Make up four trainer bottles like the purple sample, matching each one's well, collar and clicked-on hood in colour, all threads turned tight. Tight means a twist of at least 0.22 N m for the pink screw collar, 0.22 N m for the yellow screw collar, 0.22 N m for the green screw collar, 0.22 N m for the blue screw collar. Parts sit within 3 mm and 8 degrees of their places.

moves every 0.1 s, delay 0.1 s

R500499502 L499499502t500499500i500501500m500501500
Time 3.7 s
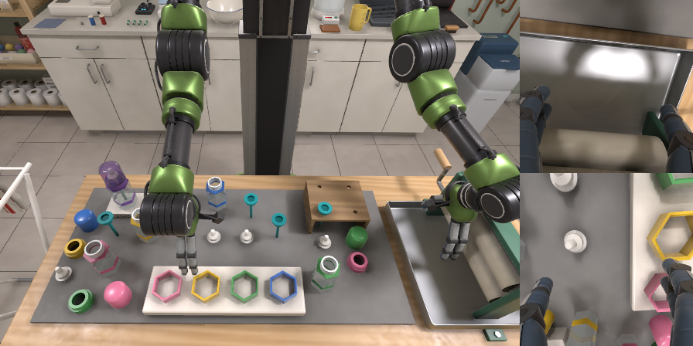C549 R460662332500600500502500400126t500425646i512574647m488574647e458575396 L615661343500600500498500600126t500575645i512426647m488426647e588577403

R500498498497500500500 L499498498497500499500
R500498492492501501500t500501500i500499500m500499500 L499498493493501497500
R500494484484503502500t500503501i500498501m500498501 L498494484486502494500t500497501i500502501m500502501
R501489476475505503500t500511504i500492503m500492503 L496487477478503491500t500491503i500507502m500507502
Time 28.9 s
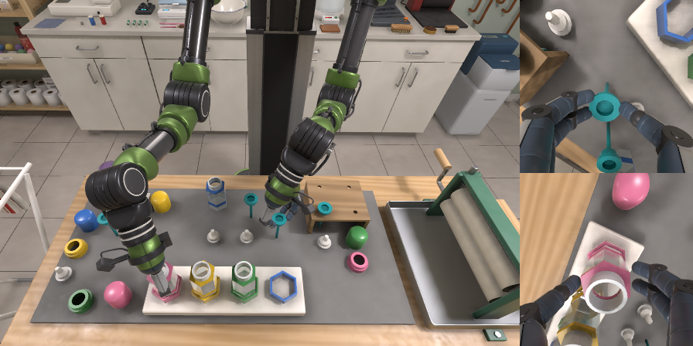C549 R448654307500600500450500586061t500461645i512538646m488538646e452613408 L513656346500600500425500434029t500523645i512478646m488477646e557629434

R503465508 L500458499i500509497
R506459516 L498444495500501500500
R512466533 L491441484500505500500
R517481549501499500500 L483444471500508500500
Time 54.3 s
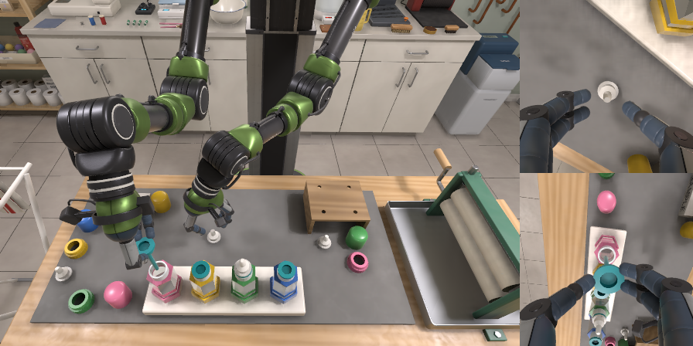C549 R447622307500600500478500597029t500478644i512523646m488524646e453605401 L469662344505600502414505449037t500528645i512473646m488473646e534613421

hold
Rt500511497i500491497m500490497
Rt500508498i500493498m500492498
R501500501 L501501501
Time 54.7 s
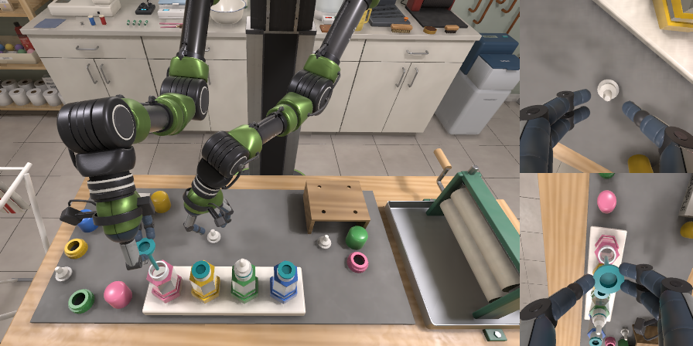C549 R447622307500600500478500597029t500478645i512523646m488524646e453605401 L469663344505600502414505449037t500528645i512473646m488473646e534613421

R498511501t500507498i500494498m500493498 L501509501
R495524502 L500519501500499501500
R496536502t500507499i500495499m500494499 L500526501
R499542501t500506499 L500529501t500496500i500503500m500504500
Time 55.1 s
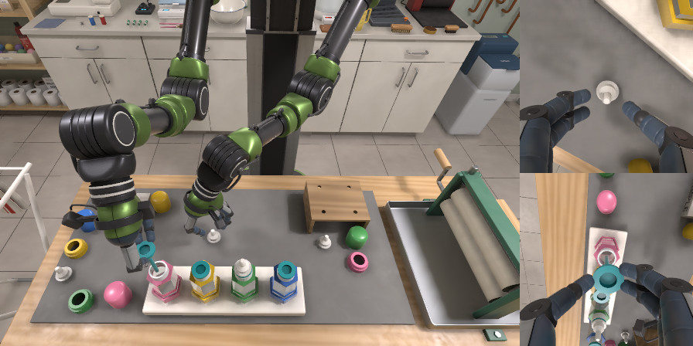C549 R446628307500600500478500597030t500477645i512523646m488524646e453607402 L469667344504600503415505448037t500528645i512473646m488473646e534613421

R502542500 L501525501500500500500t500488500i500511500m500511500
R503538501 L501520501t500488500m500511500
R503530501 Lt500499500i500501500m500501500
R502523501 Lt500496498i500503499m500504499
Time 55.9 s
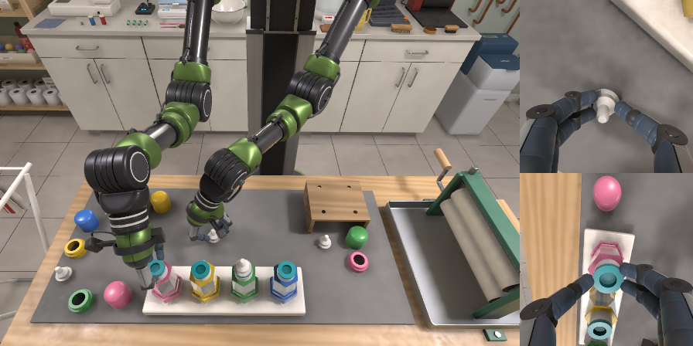C549 R447644307500600500478500597031t500476646i512524646m488524646e454612407 L469675344504600502415505448018t500517645i512482646m488482646e534612421

Rt500498500i500502500m500502500
Rt500497500i500503500m500503500
Rt500496500i500505500m500504500
Rt500494500i500505500m500506500
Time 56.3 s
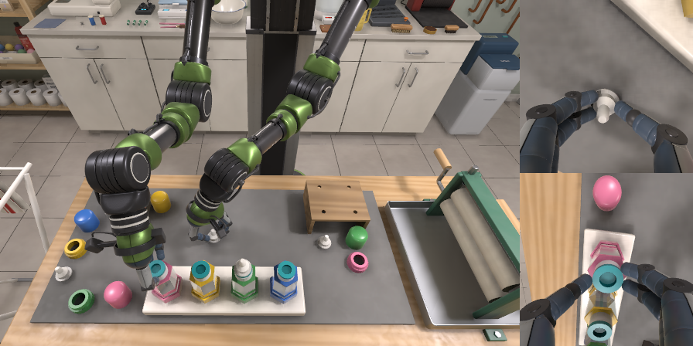C549 R447645307500600500478500597037t500473646i512527646m488527647e454612407 L469675344504600503415505448018t500518645i512482646m488482646e534613421

Rm500504500
hold
Ri500501500
Rt500499500
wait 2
R497494502500500501500 L504493499500501500500
R490490503500501501500t500501500m500499500 L509483496500503500500
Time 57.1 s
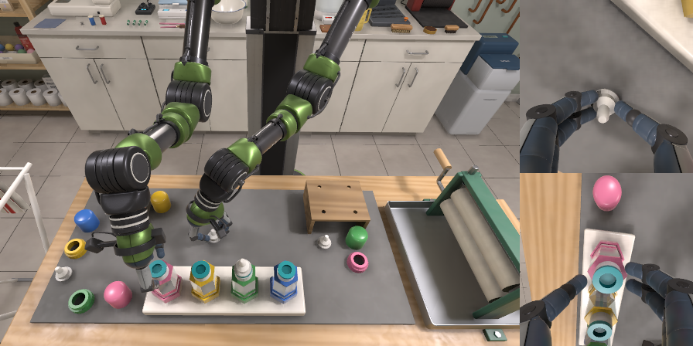C549 R447645307500600500478500597046t500468646i512530646m488531647e454612407 L469675344504600503415505448018t500518645i512482646m488482646e534613421

R473493505500503503500t500505499i500497500m500497500 L520468486500508500500
R456500508501504504500t500504500 L531457477500513500500
R440510510501505505500i500498500 L542451468500518500500
R431518512502506506500t500506499i500495499m500495499 L548450464500521500500
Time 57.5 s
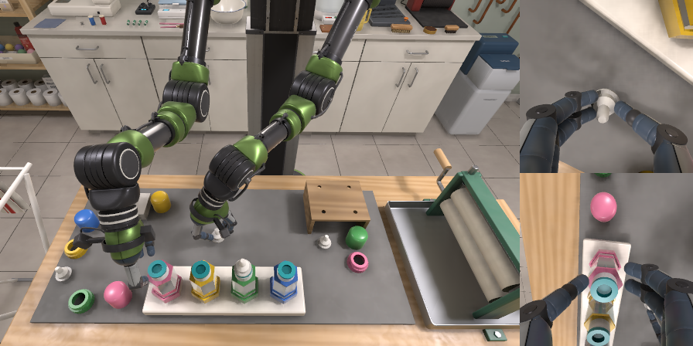C549 R440643308498600500480499598041t500471645i512529646m488529647e451612407 L474667340505600502411505454018t500517645i512482646m488482646e536612419

R426522512502507506500t500502500i500499500m500498500 L551450460500523500500
R424524513502507506500t500499500i500499500m500499500 L552451460500524500500
R423524513502507506500t500498501 L553450459500524500500
R423525514502507507500t500498500 L553450460500524500500
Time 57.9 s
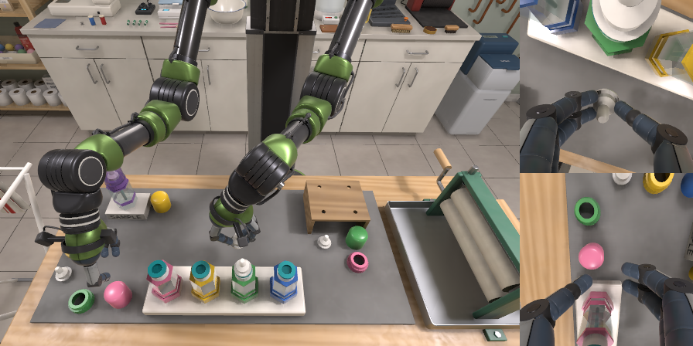C549 R417649311492600503487496599035t500474645i512526646m488526646e443611408 L489652328505600501403505476018t500517645i512482646m488482646e541606409

R424524514502507507500 L553451460500523500500
R427523513502507507500 L552455461501522500500
R438519511502506506500 L545470467501519500500
R453515509 L535488475500515500500
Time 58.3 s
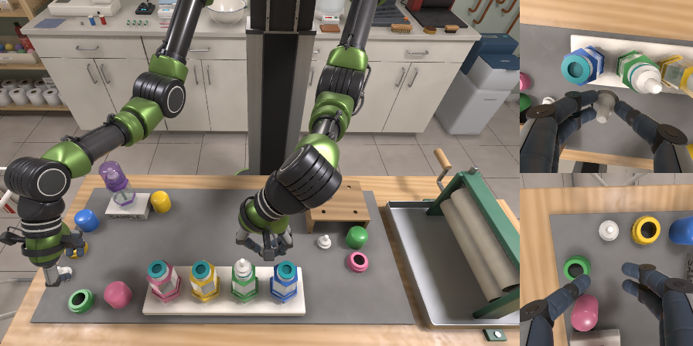C549 R392658314486599507495493600037t500472645i512526646m488526646e434607408 L505637315505600499400505501018t500517645i512482646m488482646e547594397

R471508506501503503500 L522506486500509500500
L512515494500505500500
R496500503 L506514499
hold
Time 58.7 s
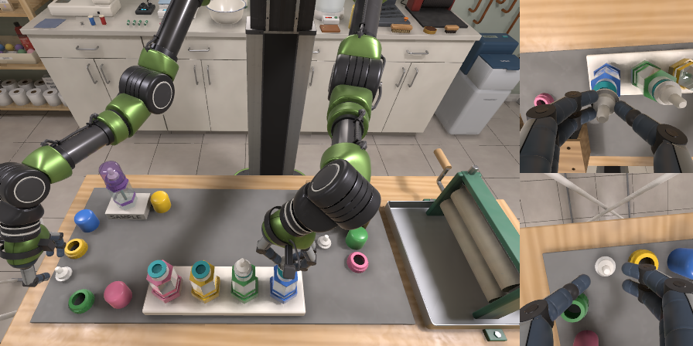C549 R380662316483598509499491600037t500472645i512526646m488526646e429603406 L514636308505600500401505515018t500517645i512482646m488482646e551584390

R501499502
hold
L501500502
hold
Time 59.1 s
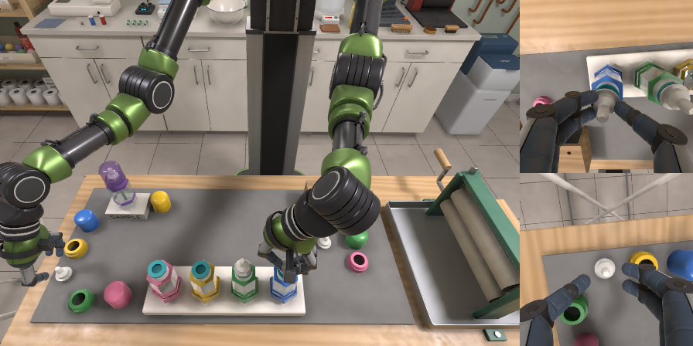C549 R379662316482598509500491600037t500472645i512526646m488526646e429603406 L514639308505600499401505515018t500517645i512482646m488482646e551584390

hold
R502509501 L501501503
R503520502499499500500 L501504504
R503528502 L501507504
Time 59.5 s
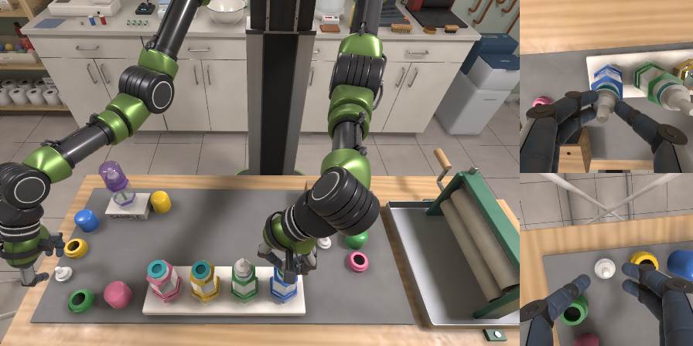C549 R379663316482598509500491600037t500472645i512526646m488526646e429603406 L514639308505600499401505515018t500517645i512482646m488482646e551584390

R502530502t500504500i500497500m500496500 L501508503
R501526502t500511500i500489500m500488500 L501506503
R501519501t500511500 L501504502t500492497m500509497
R501511502t500501500i500499500m500499500 L501502503
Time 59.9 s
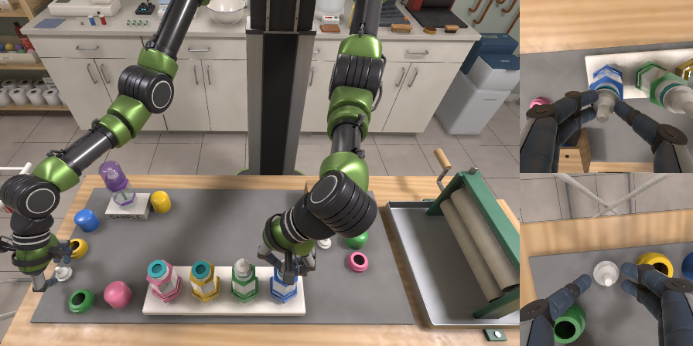C549 R380673316482598508499491600026t500478645i512521646m488520647e428602406 L514642308505600499401505515018t500517645i512482646m488482646e551585390

Rt500504499i500497499m500497499
Rt500504498i500498499m500496498
Rt500507498i500495499
Rm500494498
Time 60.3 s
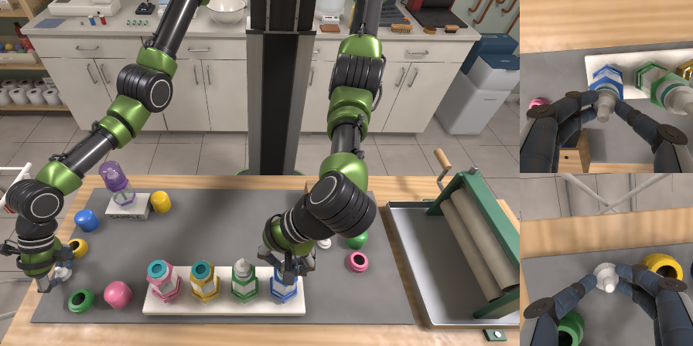C549 R380675316482598508499492600020t500481645i512518646m488519646e428602405 L514642308505600499401505515018t500518645i512482646m488482646e551585390

Rt500506498i500496499m500493498
Rt500507498i500496499m500492498
R502498501t500508498i500495499 Lt500493498i500505499m500506498
R501488501t500509497i500494498m500491497 Lt500498499i500502499m500502499
R503475501 Lt500501500i500499500m500499500
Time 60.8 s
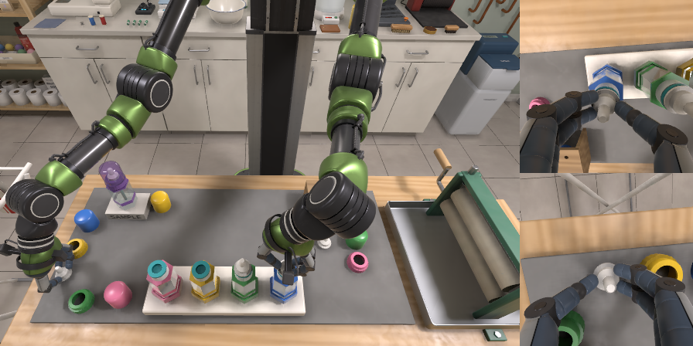C549 R380675316482598508499492600018t500482645i512517646m488518646e428602405 L514642308505600499401505515018t500518645i512482646m488482646e551584390

R511457500t500505498i500497499m500493498 Lt500502500i500498500m500498500
R523446499500498500500 Lt500503500i500496500m500496500
R542447496500497500500t500506498m500492498 L502499502t500504500i500495500m500495500
R560454494500495500500t500507498i500497499 L502497502t500507500i500492500m500492500
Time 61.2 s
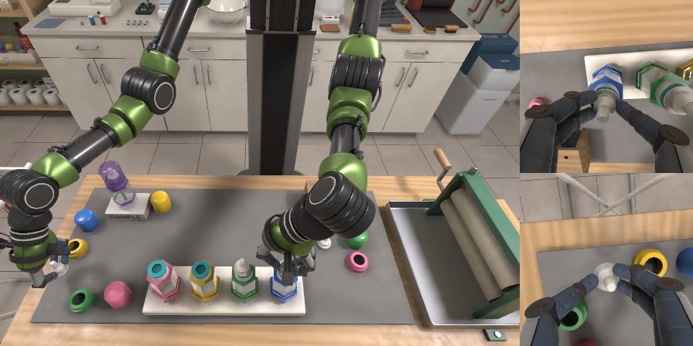C549 R383662315482598507498492600018t500482645i512516646m488518646e432606407 L514642308505600499401505515023t500521645i512480646m488480646e551585390

R572461491501494500500t500508497i500496498m500491497 L502489502i500494501m500494501
R579465490501494500500t500509497i500495498m500490497 L504479504500498501500m500497501
R581466490501493500500 L513471511500494501500
R582467490500493500500 L525468521500488501500
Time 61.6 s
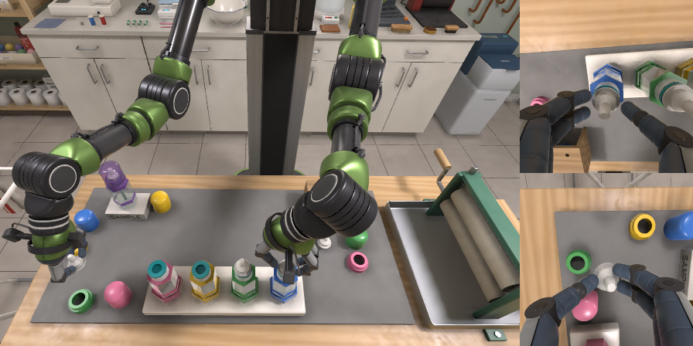C549 R405650312482598507492492599017t500483644i512515645m488518646e442610407 L514639309505600499401505514036t500527645i512474646m488473647e552587391

R582467491500493500500i500496499 L541474534500481501500
R582468491500493500500 L553482545500475501500
R578472491500494500500 L560489551500472501500
R571478491500494499500 L564492554500470501500
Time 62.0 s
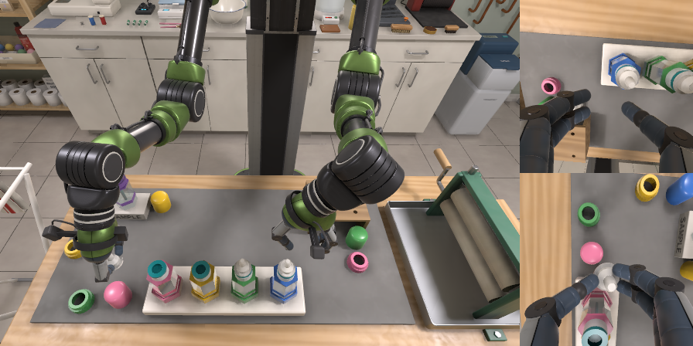C549 R430640309481598505484492598017t500483644i512516645m488518647e453610405 L526631318504600500400504494036t500527645i512473647m488474647e560605402

R554490494 L564493554501469501500
R535500496500497499500 L564493554501469501500
R518505499 L563494554501469501500
L563494554501469500500
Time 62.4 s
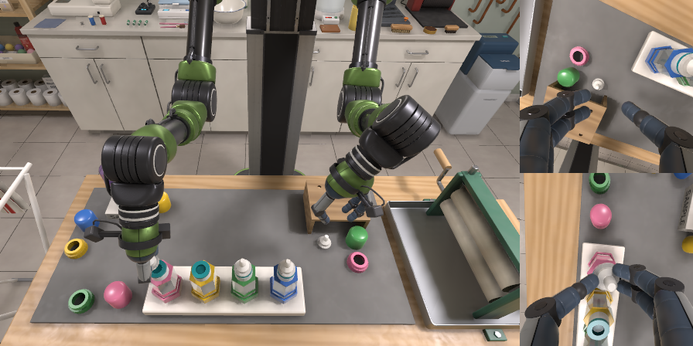C549 R447637307481598504479492598017t500483644i512516645m488518647e459610404 L546629335502600500408502462036t500527645i512473647m488474647e569620416

L563494554501468500500
L563493554500468500500
L564493554500468501500
L564494554500469501500
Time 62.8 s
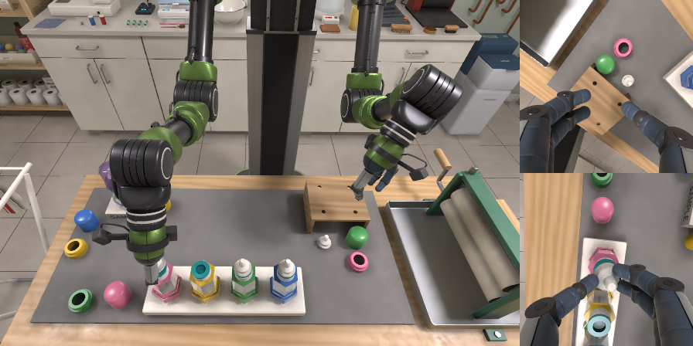C549 R448638307481598504479492597017t500483644i512516645m488518647e459610404 L563627349501600501423501436036t500527645i512473647m488474647e574627427

L563494553500469500500
L560494551500470500500
L551495543500475500500
L539496534500481500500
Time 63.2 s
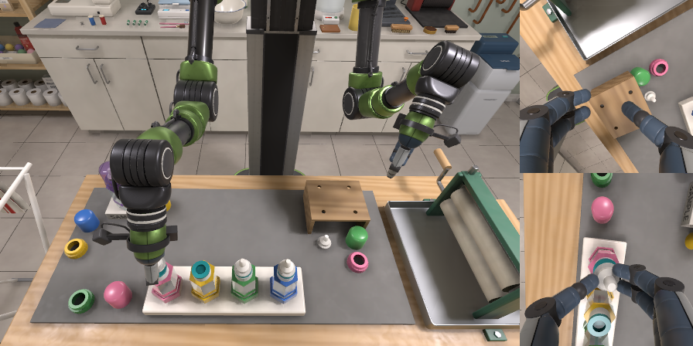C549 R448638307481598504479492597017t500483644i512516645m488518647e459610404 L585625368499600500451499413036t500527645i512473647m488474647e581633442

L524498521500488500500
hold
L505499505501497499500
hold
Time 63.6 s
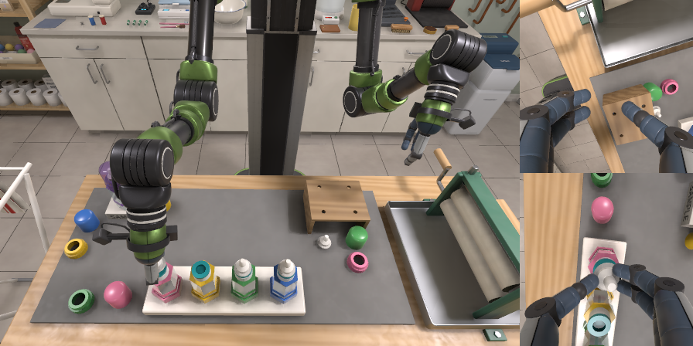C549 R448638307481598504479492597017t500483644i512516645m488518647e459610404 L593624374499600499463499407036t500527645i512473647m488474647e582634445

hold
hold
hold
hold
hold
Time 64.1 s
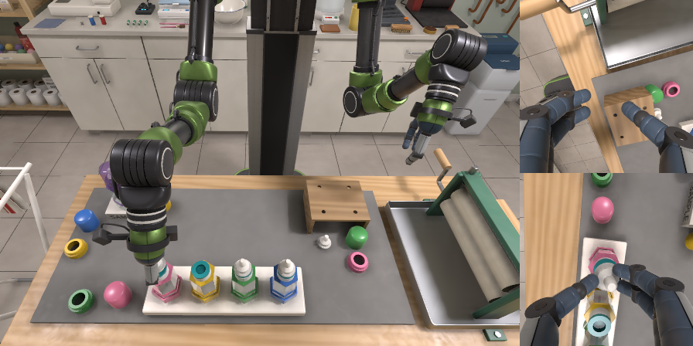C549 R448638307481598504479492597017t500483644i512516645m488518647e459610404 L593624375500600500464500407036t500527645i512473647m488474647e582634445

R499499501
Rt500508498m500489496
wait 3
R500502501
R500505501
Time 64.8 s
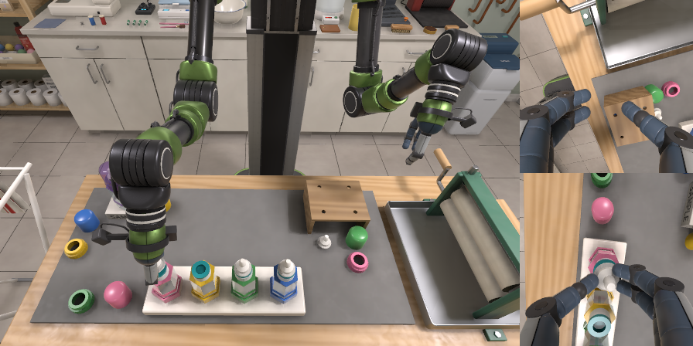C549 R448638307481598504479492597017t500482645i512515645m488518646e459610404 L593624375500600500464500407036t500527645i512473647m488474647e582634445

R500508501
R500509501
R500508501
R500505501500500501500
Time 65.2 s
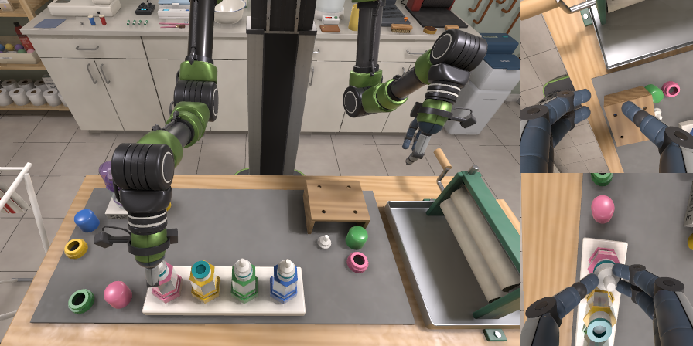C549 R448641307481598504479492597017t500482645i512515645m488518646e459610405 L593624374500600500464500407036t500527645i512473647m488474647e582634445

hold
hold
hold
Rt500506498i500497499m500492497
Rt500502499i500499500m500497499
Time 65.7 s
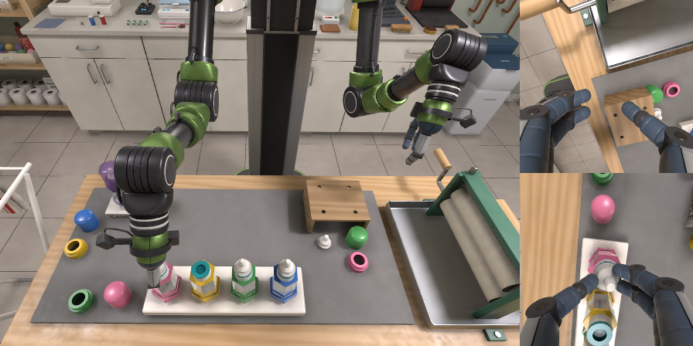C549 R448642307481598504479492597017t500482645i512515645m488518646e459610405 L593624375500600500464500407036t500527645i512473647m488474647e582634445

Rt500499500i500501500m500501500
Rt500498500i500502500m500502500
Rt500497500i500504500m500503500
Rt500496500i500505500m500504500
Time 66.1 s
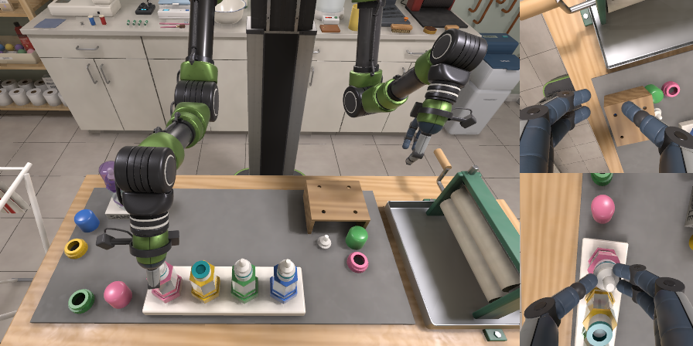C549 R448642307481598504479492597021t500480645i512516645m488520647e459610405 L593624375500600500464500407036t500527645i512473647m488474647e582634445

Rt500493500i500509501m500507500
Rm500505500
hold
Rt500498500
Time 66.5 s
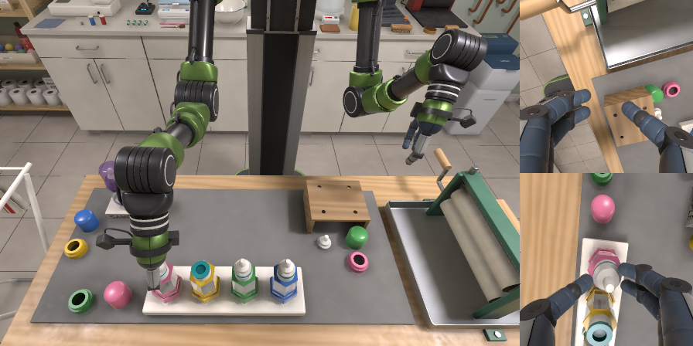C549 R448642307481598504479492597033t500474645i512524646m488525647e459610405 L593624374500600500464500407036t500527645i512473647m488474647e582634445

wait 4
R500497501
R500489502
R503480503500499499500
R515474506500493499500
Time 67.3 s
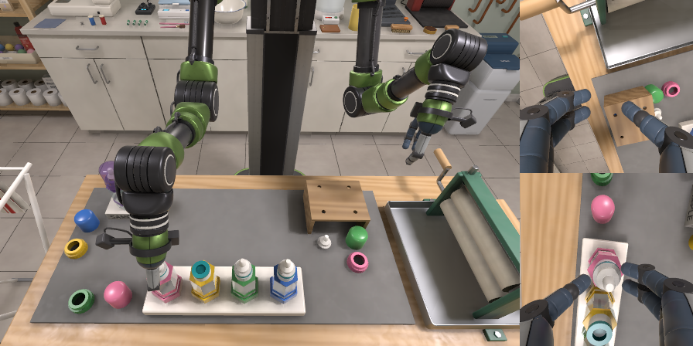C549 R448640307481598504479491597036t500473645i512526646m488526647e459610404 L593624374500600500464500407036t500527645i512473647m488474647e582634445

R529474511501487498500
R547483517501478498500
R561494523501472497500
R571502526501468496500
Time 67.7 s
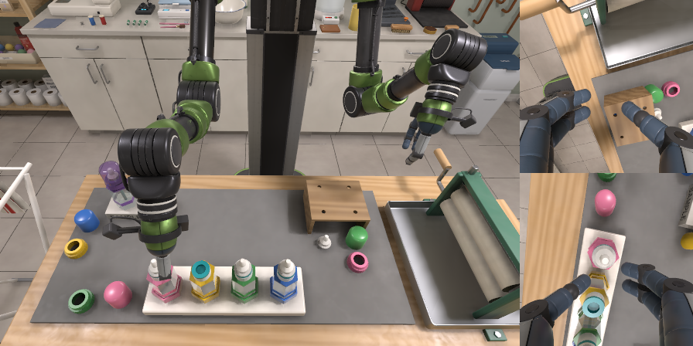C549 R458633310482598502464492593036t500473645i512526646m488526647e463612406 L593624375500600500464500407036t500527645i512473647m488474647e582634445

R574506527501466496500
R576508528502465496500
R576508528503465496500
R576508528503465496500
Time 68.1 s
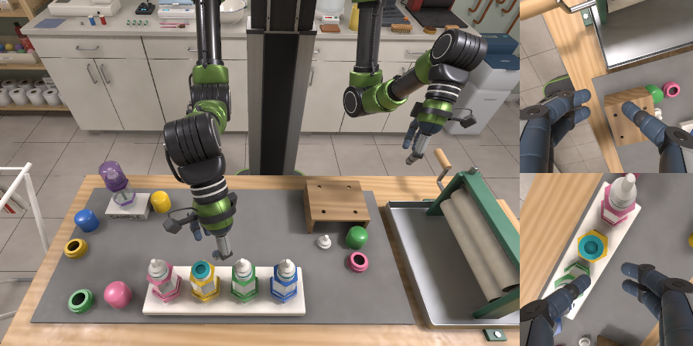C549 R481635319486599497433492574036t500473645i512526646m488526647e470616411 L593624375500600500464500407036t500527645i512473647m488474647e582634445

R576508528503465496500
R576509528503465497500
R576508527504465497500
R575508527504465497500
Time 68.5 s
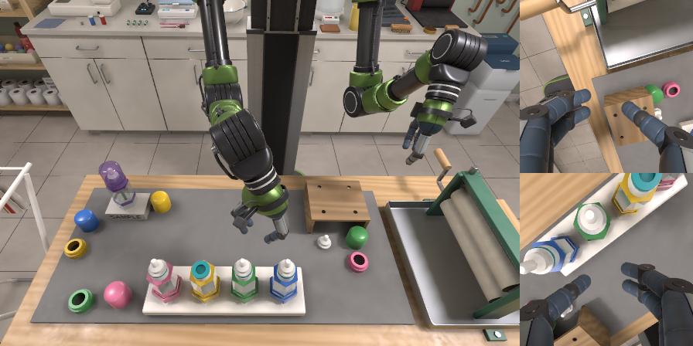C549 R505638327490599496410493543036t500473645i512526646m488526647e478617414 L593624375500600500464500407036t500527645i512473647m488474647e582634445

R575508527504465497500
R575509528504466498500
R573510527504467498500
R563517523504471499500
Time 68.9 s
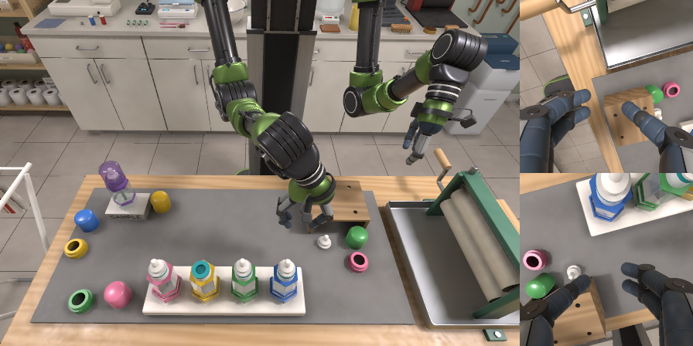C549 R529641336493600497400493506036t500473645i512526646m488526647e487614414 L593624374500600500464500407036t500527645i512473647m488474647e582634445

R549527518503477499500
R530540512502486499500
R515549507
R504547504
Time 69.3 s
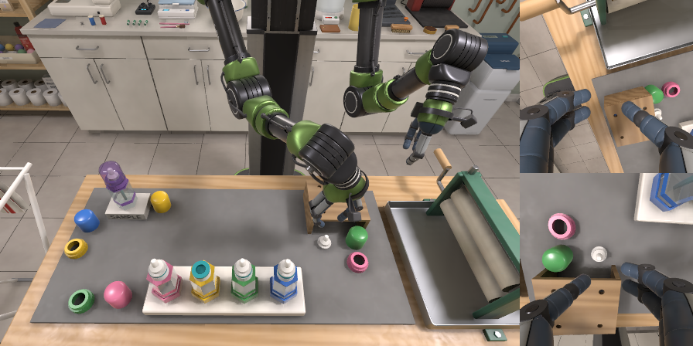C549 R545650341494600499402494482036t500473645i512526646m488526647e492613414 L593624375500600500464500407036t500527645i512473647m488474647e582634445

R500539502
R499524502
hold
hold
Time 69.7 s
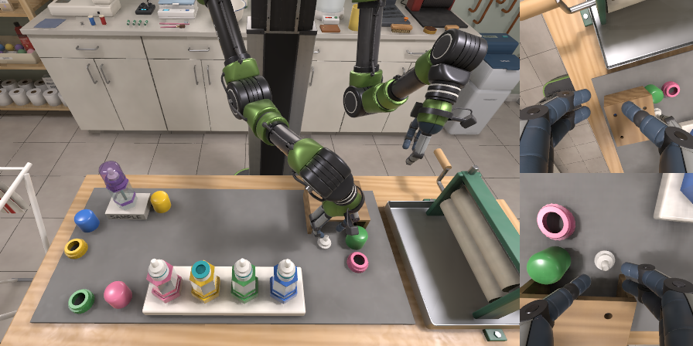C549 R545662341494600499402494481036t500473645i512526646m488526647e492614415 L593624374500600500464500407036t500527645i512473647m488474647e582634445

hold
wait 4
R498499500
hold
hold
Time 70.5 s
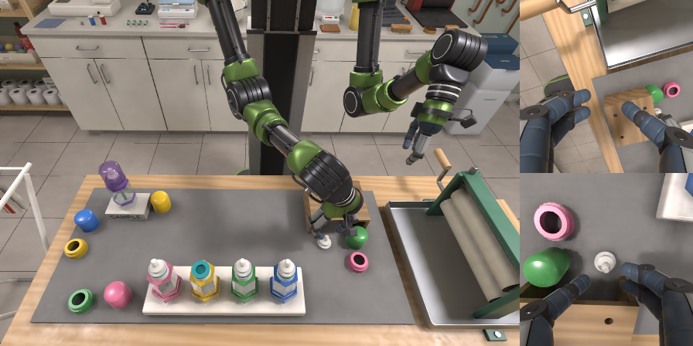C549 R545663341495600499402494481036t500473645i512526646m488526647e491614415 L593624375500600500464500407036t500527645i512473647m488474647e582634445

hold
R499505501
R500511501
R500517501
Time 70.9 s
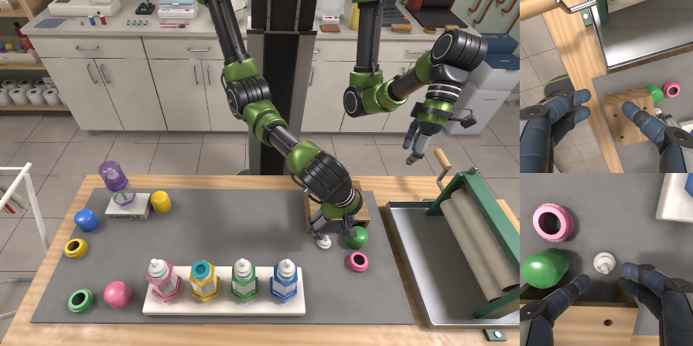C549 R545664341495600499402494481036t500473645i512526646m488526647e491614415 L593624375500600500464500407036t500527645i512473647m488474647e582634445

R500520501500499500500
R499521501
R499520501
R499517501
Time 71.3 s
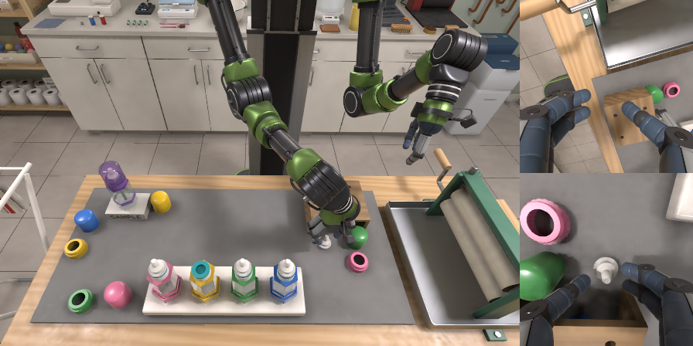C549 R545670341494600499402494480036t500473645i512526646m488526647e491614415 L593624374500600500464500407036t500527645i512473647m488474647e582634445

R499514501
R499509501
R499506501
hold
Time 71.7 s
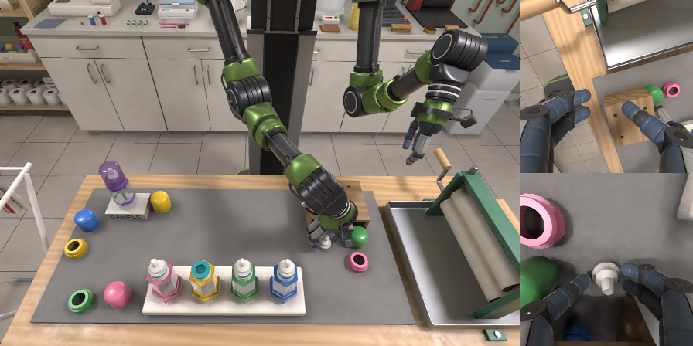C549 R545675341494600499402494480036t500473645i512526646m488526647e491614415 L593624375500600500464500407036t500527645i512473647m488474647e582634445

hold
hold
Rt500504500i500497500m500496500
Rt500511500i500489500m500488500
Rt500511500
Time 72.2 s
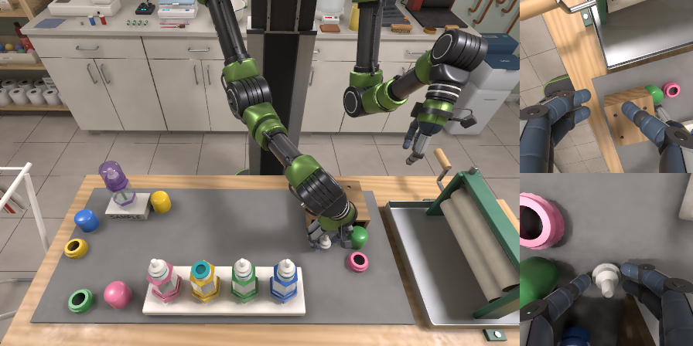C549 R545675341494600499402494480033t500474645i512525646m488524647e491614415 L593624375500600500464500407036t500527645i512473647m488474647e582634445

Rt500502500i500498500m500498500
Rt500503498i500498499m500497498
Rt500504498m500497498
Rt500508498i500494499m500493498
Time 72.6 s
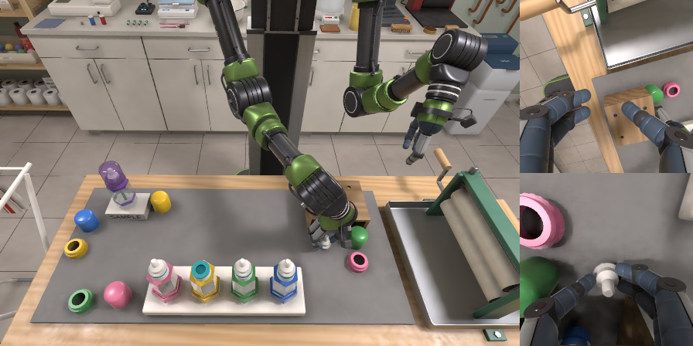C549 R545675341494600499402494480022t500480645i512519646m488519646e491614415 L593624375500600500464500407036t500527645i512473647m488474647e582634445

Rt500508498
Ri500494498
hold
hold
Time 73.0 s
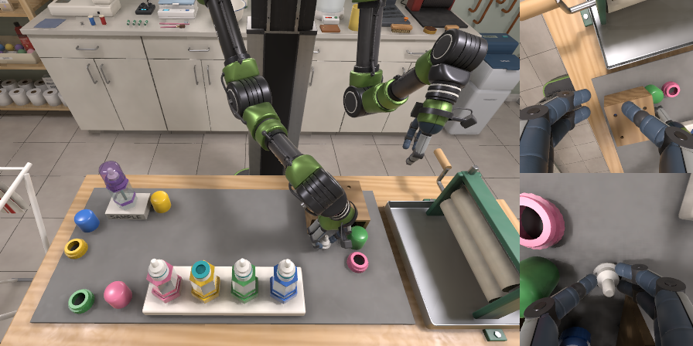C549 R545675341494600499402494480021t500481645i512519647m488519647e491614415 L593624375500600500464500407036t500527645i512473647m488474647e582634445

R499489501
R499476501
R499454501
R497438500
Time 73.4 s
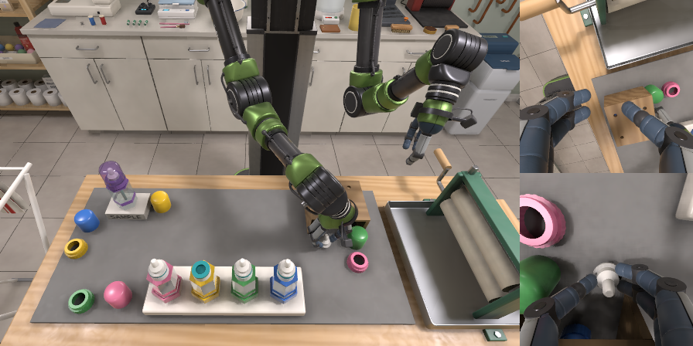C549 R545671341495600499402494480021t500481645i512519647m488519647e491614415 L593624374500600500464500407036t500527645i512473647m488474647e582634445

R487434496500501500500
R474438491500503500500t500508498i500493498m500492498
R456450483500504500500t500509497i500492497m500491497
R441461476500505500500t500510497i500491497m500490497
